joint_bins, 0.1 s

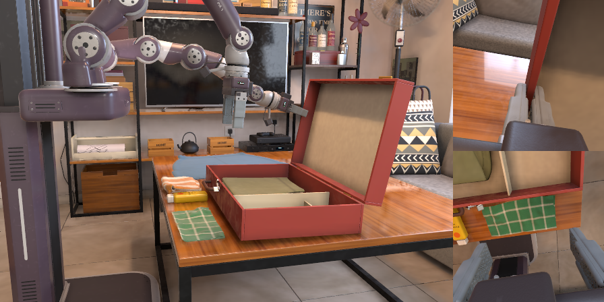R joints 1 41 -9 116 0 37 -4, 433 -198 309, -8 0 -100, 4 -100 0, 94. L joints 1 81 4 41 -4 -16 4, 826 198 296, 94 0 -35, 0 -100 0, 8. Torso joints 634. Base. Camera 173 -1239 423, 22 96 -18, 97 -23 0

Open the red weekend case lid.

128 128 128 128 128 128 128 255 128 123 131 134 128 124 128 1 128 128 128 128
